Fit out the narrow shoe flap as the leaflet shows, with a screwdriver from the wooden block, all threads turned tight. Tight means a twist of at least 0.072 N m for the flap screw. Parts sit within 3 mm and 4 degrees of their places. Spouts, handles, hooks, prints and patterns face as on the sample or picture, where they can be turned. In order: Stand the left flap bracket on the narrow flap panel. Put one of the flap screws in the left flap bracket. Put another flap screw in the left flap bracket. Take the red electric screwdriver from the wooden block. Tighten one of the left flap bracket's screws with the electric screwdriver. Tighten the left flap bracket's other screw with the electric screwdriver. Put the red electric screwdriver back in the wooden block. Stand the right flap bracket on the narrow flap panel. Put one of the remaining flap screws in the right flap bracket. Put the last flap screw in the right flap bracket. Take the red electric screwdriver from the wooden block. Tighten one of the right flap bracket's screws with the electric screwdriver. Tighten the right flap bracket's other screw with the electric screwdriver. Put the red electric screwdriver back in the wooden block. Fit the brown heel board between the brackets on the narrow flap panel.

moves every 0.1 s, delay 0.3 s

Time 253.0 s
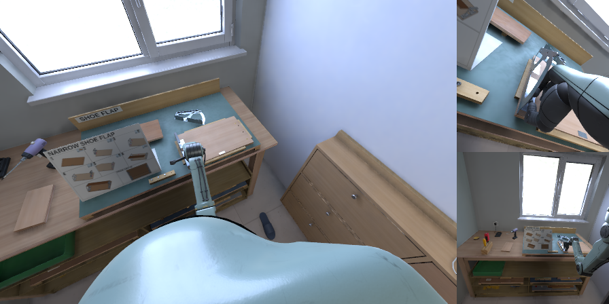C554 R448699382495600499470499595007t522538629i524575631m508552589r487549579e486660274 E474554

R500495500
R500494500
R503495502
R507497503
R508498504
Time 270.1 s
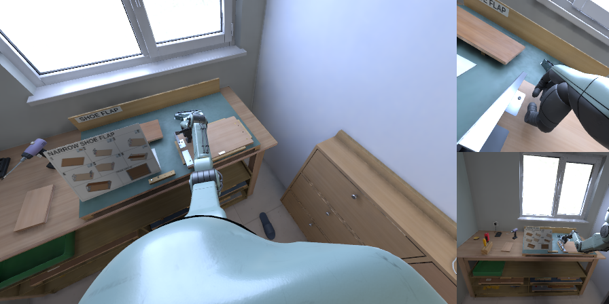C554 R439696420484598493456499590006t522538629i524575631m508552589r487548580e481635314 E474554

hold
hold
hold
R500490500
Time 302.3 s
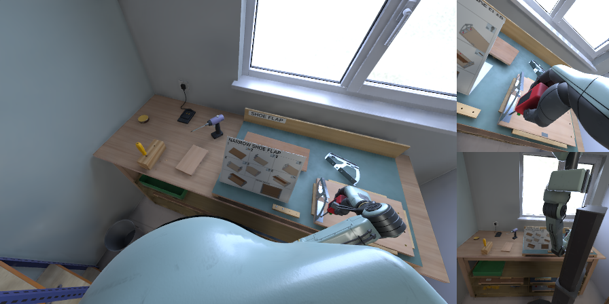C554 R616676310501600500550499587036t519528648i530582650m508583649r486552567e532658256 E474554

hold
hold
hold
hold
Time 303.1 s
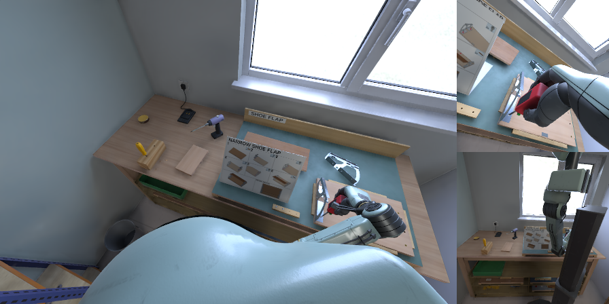C554 R616677310501600500550500587036t519528648i530582650m508583649r486552567e532658256 E474554

hold
hold
hold
hold
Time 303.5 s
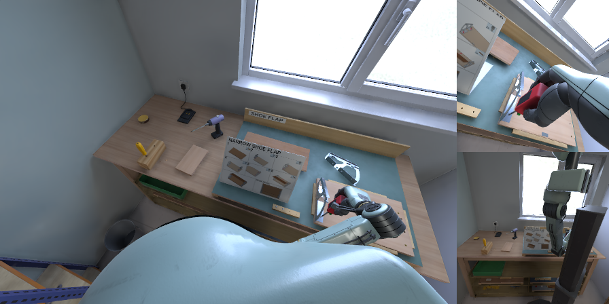C554 R616677309501600500550499587036t519528648i530582650m508583649r486552567e532658255 E474554

hold
hold
hold
hold
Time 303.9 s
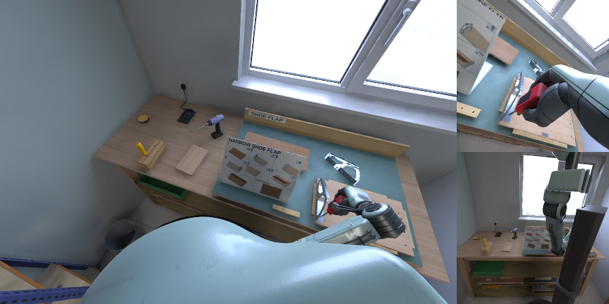C554 R616677309501600500550499587036t519528648i530582650m508583649r486552567e532658255 E474554

R500505500
hold
hold
hold
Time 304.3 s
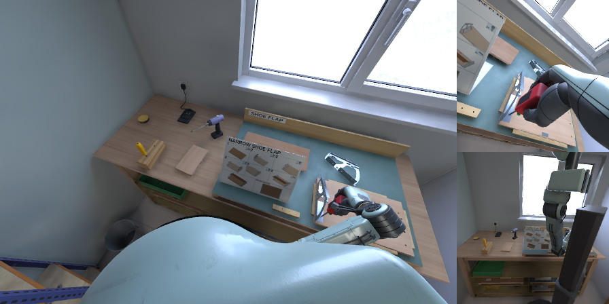C554 R616677309501600500550499587036t519528648i530582650m508583649r486552567e532658255 E474554

hold
hold
hold
hold
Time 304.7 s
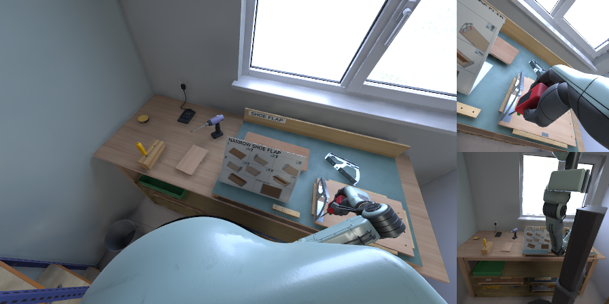C554 R616677310501600500550499587036t519528648i530582650m508583649r486552567e532658255 E474554

hold
R499505500
hold
hold
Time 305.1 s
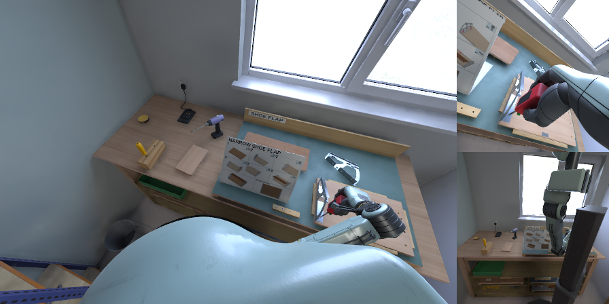C554 R616677310501600500550499587036t519528648i530582650m508583649r486552567e532658255 E474554

hold
hold
hold
hold
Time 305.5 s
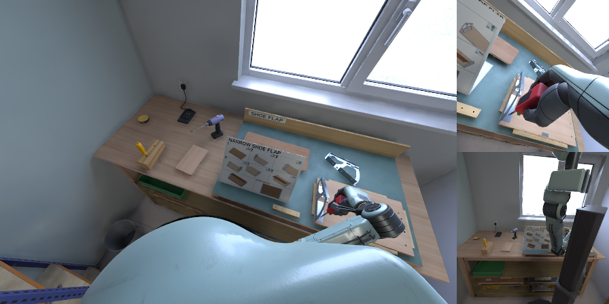C554 R616677310501600500550499587036t519528648i530582650m508583649r486552567e532658255 E474554

hold
R500505500
hold
hold
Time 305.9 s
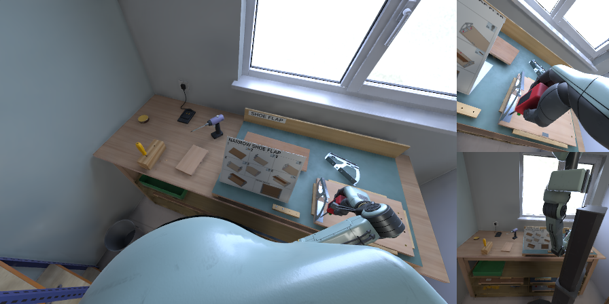C554 R616677310501600500550499587036t519528648i530582650m508583649r486552567e532658255 E474554

hold
Ri497481494m500481493
hold
hold
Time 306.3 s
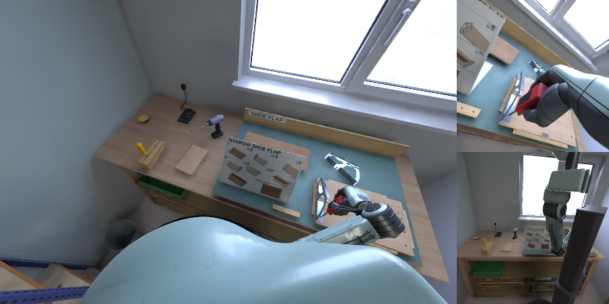C554 R616677310501600500550499587036t517528648i531582649m508584649r486552567e532658255 E474554

hold
Rt511537488i498483495
Rt513538488
hold
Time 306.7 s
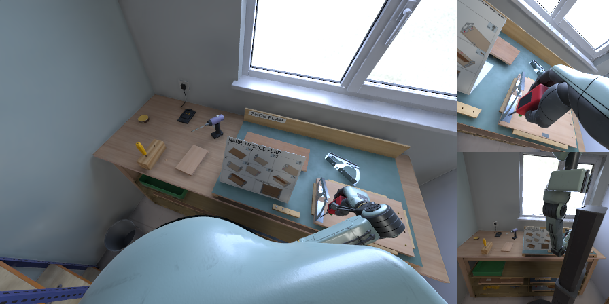C554 R616677310500600500549499587035t512528648i530579649m510584649r486552567e532658255 E474554

Rt516539488i498485496
R501504498499502500500
R501503499499498500500t517539487
R500501499499493500500
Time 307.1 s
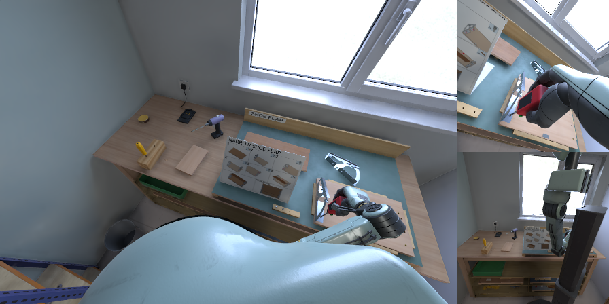C554 R616677310500600501548499588035t511527648i531579649m510584649r486552567e533658255 E474554

R500500499499491500500
R500499499499491500500t516539487i497484495
R500498500500492500500
R500497500500493500500
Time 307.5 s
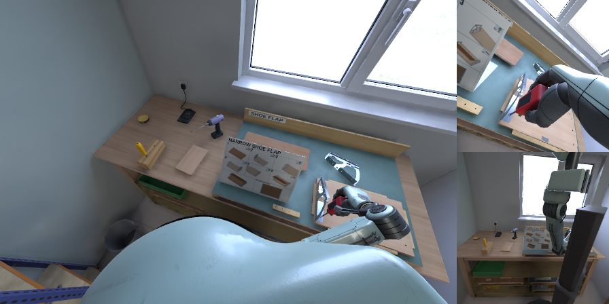C554 R616677309500600500539500592036t516527648i531580650m510584649r486552567e535657255 E474554

R499497500499494500500
R500496500500495500500t509539487i497481494
R500495500500495500500
R500495499500496500500
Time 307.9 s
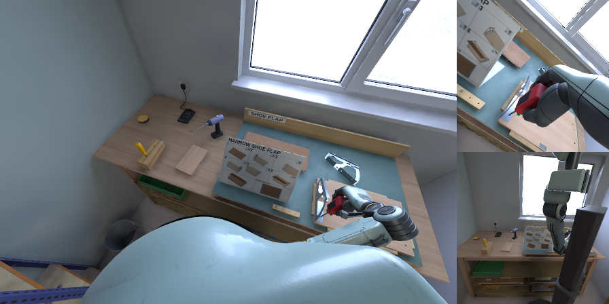C554 R616677309500600500526500596036t521527649i530581650m509582649r486552567e538655256 E474554

R499495500500498500500
R499494500
Rt504539487m499484493
hold
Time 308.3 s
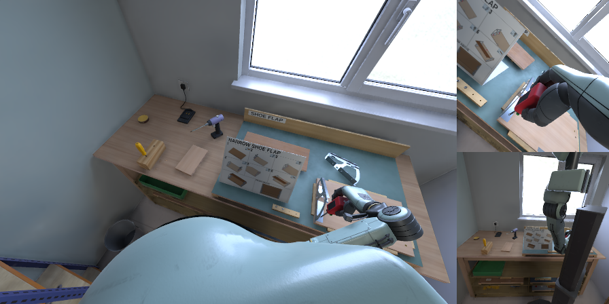C554 R615677309500600500520500598036t523527649i529582650m509581649r486552567e539654256 E474554

hold
R499496499500497500500
R499497499500493500500
R500497499500492500500
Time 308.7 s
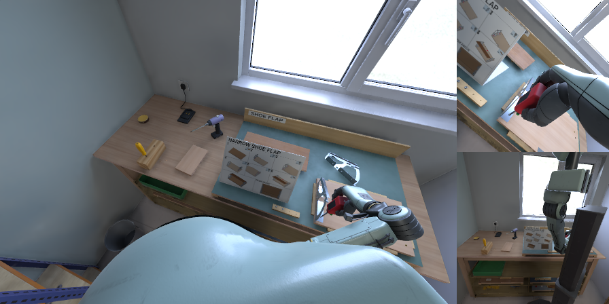C554 R616676309500600500520500598036t523527649i529582650m509582649r486552567e539654256 E474554

R500498499500494500500t502538487i499480494
R499500500500501500500
R499500500500508500500
R499500500500510501500t501538487
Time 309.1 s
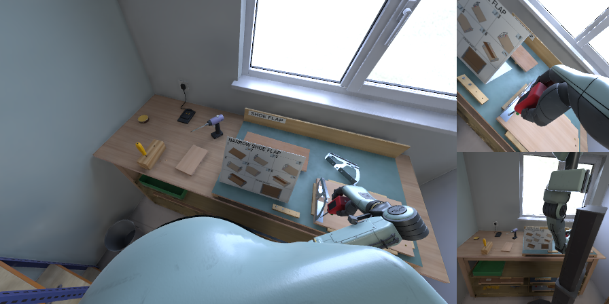C554 R616676309500600500509500600035t524527649i529582650m508581649r486552567e542653256 E474554

R499499500500509500500
R499499499500508500500
R500499499500507500500
R500499500500507500500t500538487m499484494
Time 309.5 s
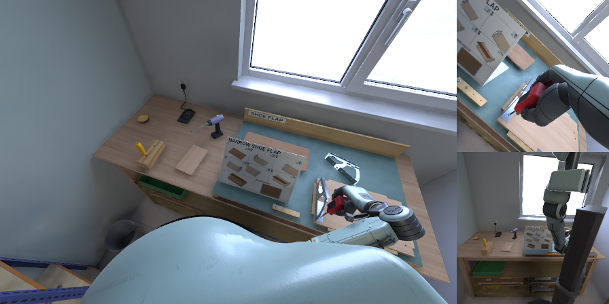C554 R616676309500600500522500598035t523527649i530582650m509582649r486552567e539654256 E474554

R499498500500505500500
R499498500500500500500
R500498500500495500500
R501498499500495500500
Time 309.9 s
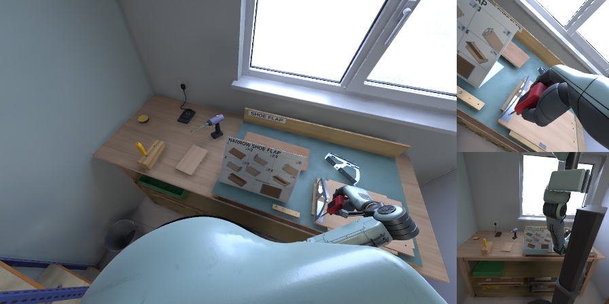C554 R616676309500600500531500595036t522527649i530582650m509582649r486552567e537656256 E474554

hold
hold
hold
hold
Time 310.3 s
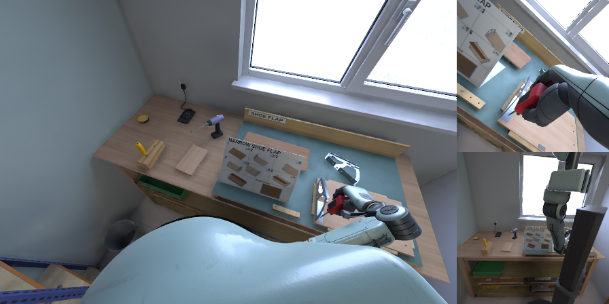C554 R616676309500600500526500596036t521527649i530582650m509582649r486552567e538655256 E474554

hold
R500496500
R499493500t501538487i498481494
R499492500
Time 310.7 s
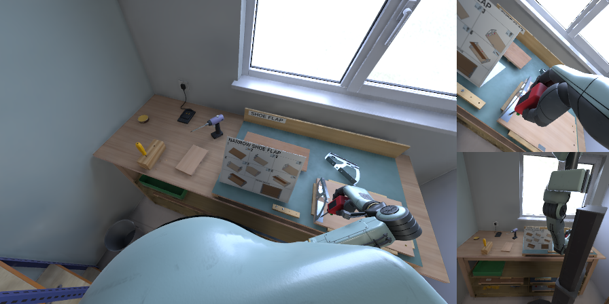C554 R616676309500600500526500596036t521527649i530582650m509582649r486552567e539655256 E474554

R500492500
hold
hold
hold
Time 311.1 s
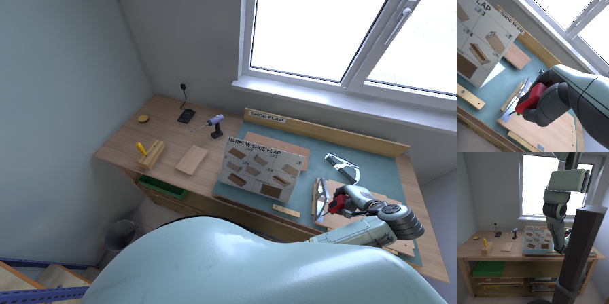C554 R616673309500600500526500596036t520528649i530582650m509583650r486552567e539654256 E474554

R506493496499498499500
R513486495498496499500
R519481506498493500500
R521481521499490500500
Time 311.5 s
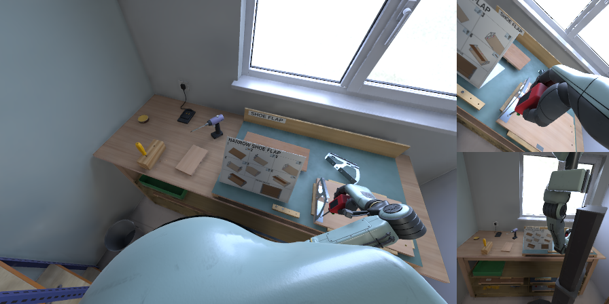C554 R617672309500600499525501597036t520528649i530582650m509583650r486552567e541654256 E474554

R518486536500488500500
R513492545501487500500
R510497549501488500500
R509500548501489499500
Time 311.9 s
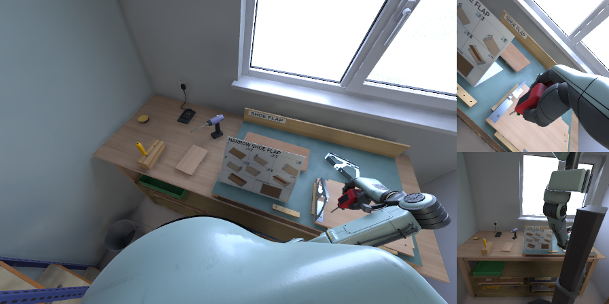C554 R625665317500600498511502599036t520528649i530582650m509583650r486552567e553645263 E474554

R508502544502489498500
R506503538502489499500
R502507524501491500500
R498511511501494501500
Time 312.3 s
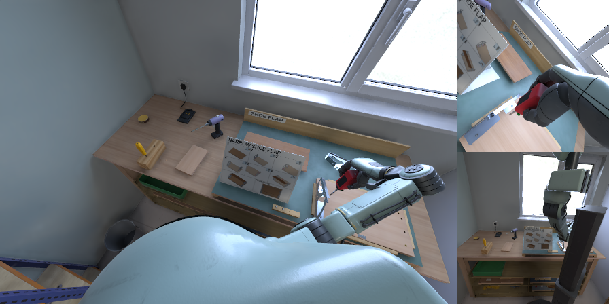C554 R630665338501600499493501600036t520528649i530582650m509583650r486552567e562633274 E474554

R497514503
R496513500
R497507500
R499501500
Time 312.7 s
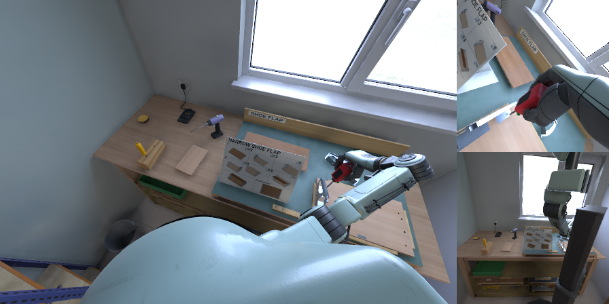C554 R630670345500600500483500599036t520528649i530582650m509583650r486552567e565628278 E474554

hold
hold
hold
hold
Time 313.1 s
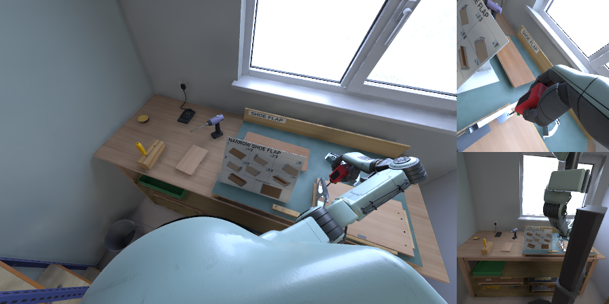C554 R629673345500600500483500599036t520528649i530582650m509583650r486552567e564630277 E474554

hold
hold
R499498500
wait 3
R498501500
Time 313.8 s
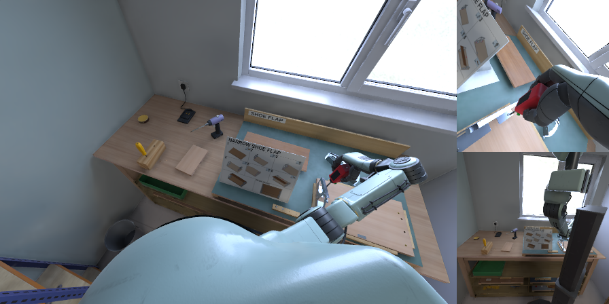C554 R629672345500600500483500599036t520528649i530582650m509583650r486552567e564630278 E474554

R497504501
R498504501
R499503500
R500501500501500500500
hold
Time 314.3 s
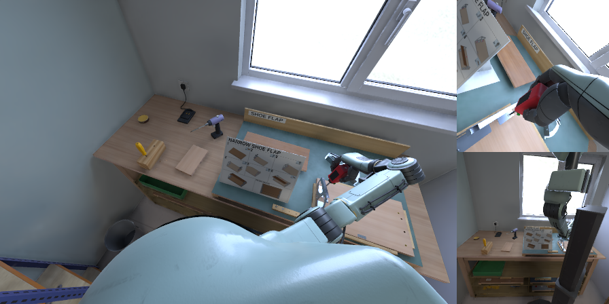C554 R629674346500600500483500599036t520528649i530582650m509583650r486552567e563630278 E474554

hold
hold
hold
hold
hold
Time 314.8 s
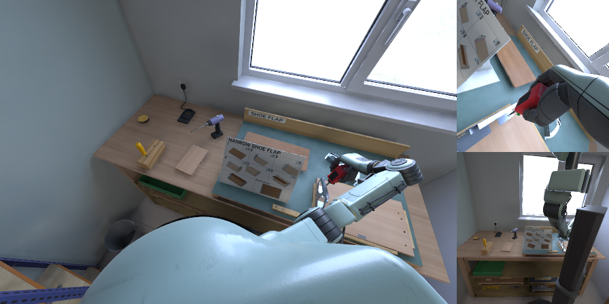C554 R629675346500600501483499599036t520528649i530582650m509583650r486552567e563630277 E474554

R500500500
R500501500
hold
Rt501537487m499482493
R499499499
hold
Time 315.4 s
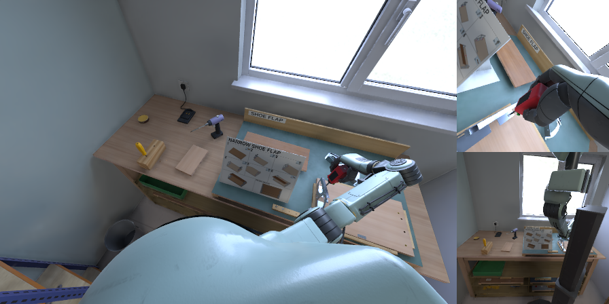C554 R629675346500600501483499599036t520528649i530582650m509583650r486552567e563630277 E474554

hold
hold
R500500500
R500502500
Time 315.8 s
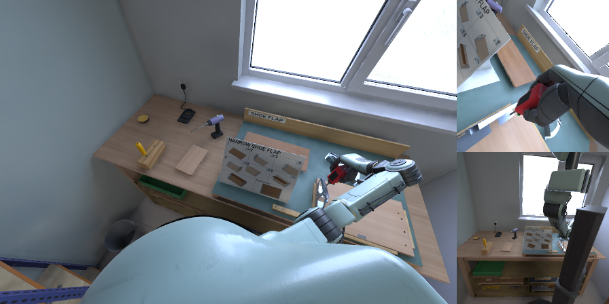C554 R629675346500600501483499599036t518528648i530582650m509583650r486552567e563631277 E474554

R499504500
R499505500
R499506499t504537487
hold
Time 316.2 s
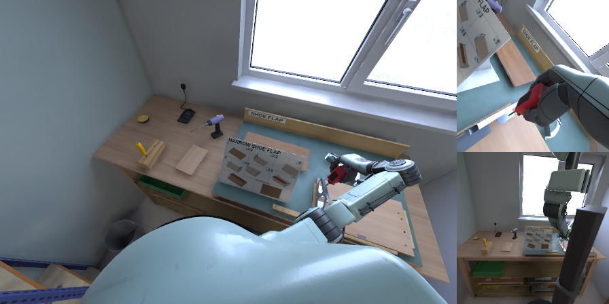C554 R629676346500600501483499599036t518528648i530581650m509583650r486552567e563631277 E474554

hold
hold
hold
R499505500
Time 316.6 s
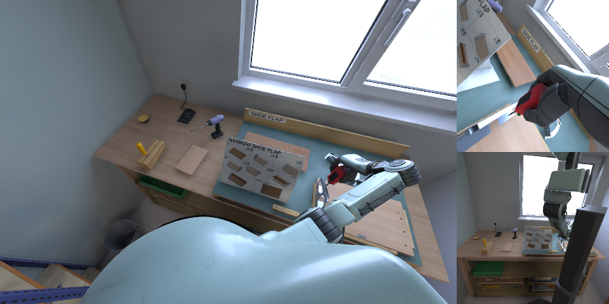C554 R629676346500600501483499599036t518528648i530581650m509583650r486552567e564631278 E474554

hold
Rt505538487
hold
hold
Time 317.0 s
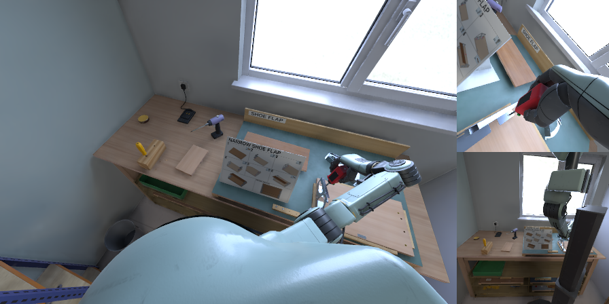C554 R629676346500600501483499599036t518528648i530581650m509583650r486552567e564631278 E474554

hold
R499505499
hold
R499505500
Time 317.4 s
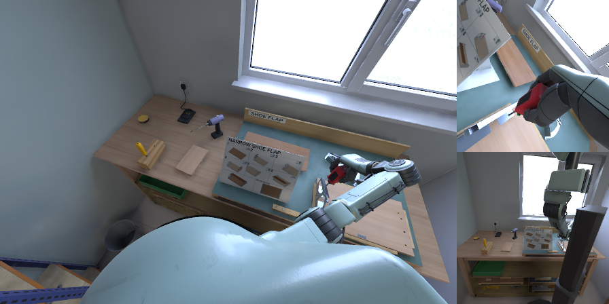C554 R629676346500600501483499599036t518528648i530581650m509583650r486552567e564631278 E474554

Rt506538487m499482492
hold
hold
hold
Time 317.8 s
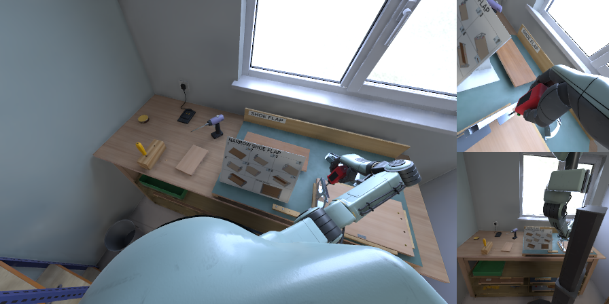C554 R629676346500600501483499599036t519527648i530581650m509583649r486552567e564631278 E474554

R499505500
hold
hold
hold
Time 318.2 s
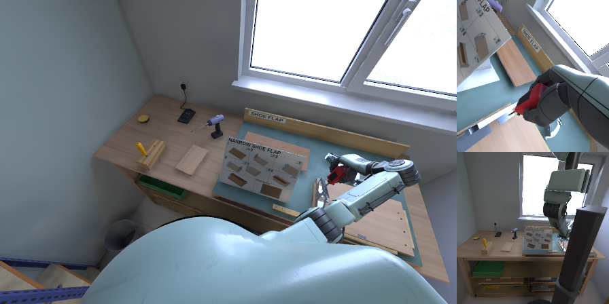C554 R629676346500600501483499599036t519527648i531581650m509583649r486552567e564631278 E474554

hold
R499505500
hold
hold
